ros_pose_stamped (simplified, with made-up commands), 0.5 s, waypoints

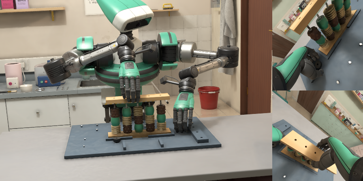R 563 -9 169, -1 1 -100, 100 2 -1, 49, tips 15 15 124, 21 79 125, 4 79 125, -13 79 122, -28 76 109. L 544 166 31, -1 1 -100, -91 42 2, 42, tips 15 -19 124, 21 -76 125, 4 -76 126, -13 -76 122, -28 -78 109. Base. Camera 1998 -119 490, -98 8 -20, 9 99 -5
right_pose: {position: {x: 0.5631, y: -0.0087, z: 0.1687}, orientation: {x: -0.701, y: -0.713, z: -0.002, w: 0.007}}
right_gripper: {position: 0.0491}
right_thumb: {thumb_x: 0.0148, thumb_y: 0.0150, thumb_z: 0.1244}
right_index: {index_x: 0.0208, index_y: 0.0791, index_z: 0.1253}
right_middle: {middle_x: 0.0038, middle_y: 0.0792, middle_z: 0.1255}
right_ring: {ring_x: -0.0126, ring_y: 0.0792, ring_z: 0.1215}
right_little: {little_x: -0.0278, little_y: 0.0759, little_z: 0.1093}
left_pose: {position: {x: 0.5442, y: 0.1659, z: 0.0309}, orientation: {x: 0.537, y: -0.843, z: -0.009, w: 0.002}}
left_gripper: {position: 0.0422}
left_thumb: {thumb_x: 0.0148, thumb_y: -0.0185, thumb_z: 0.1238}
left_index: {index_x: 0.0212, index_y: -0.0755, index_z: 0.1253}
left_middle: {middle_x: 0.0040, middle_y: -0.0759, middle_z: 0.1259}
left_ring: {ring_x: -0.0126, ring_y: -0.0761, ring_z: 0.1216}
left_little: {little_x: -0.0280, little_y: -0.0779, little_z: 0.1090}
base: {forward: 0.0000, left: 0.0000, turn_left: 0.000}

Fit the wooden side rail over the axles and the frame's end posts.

right_pose: {position: {x: 0.5628, y: -0.0084, z: 0.1577}, orientation: {x: -0.701, y: -0.713, z: -0.002, w: 0.007}}
right_gripper: {position: 0.0346}
right_thumb: {thumb_x: 0.0150, thumb_y: 0.0321, thumb_z: 0.1218}
right_index: {index_x: 0.0212, index_y: 0.0695, index_z: 0.1243}
right_middle: {middle_x: 0.0041, middle_y: 0.0740, middle_z: 0.1247}
right_ring: {ring_x: -0.0122, ring_y: 0.0771, ring_z: 0.1217}
right_little: {little_x: -0.0277, little_y: 0.0758, little_z: 0.1093}
left_pose: {position: {x: 0.5440, y: 0.1657, z: 0.0310}, orientation: {x: 0.537, y: -0.843, z: -0.009, w: 0.002}}
left_gripper: {position: 0.0423}
left_thumb: {thumb_x: 0.0147, thumb_y: -0.0185, thumb_z: 0.1237}
left_index: {index_x: 0.0212, index_y: -0.0747, index_z: 0.1259}
left_middle: {middle_x: 0.0040, middle_y: -0.0759, middle_z: 0.1258}
left_ring: {ring_x: -0.0125, ring_y: -0.0759, ring_z: 0.1216}
left_little: {little_x: -0.0280, little_y: -0.0778, little_z: 0.1089}
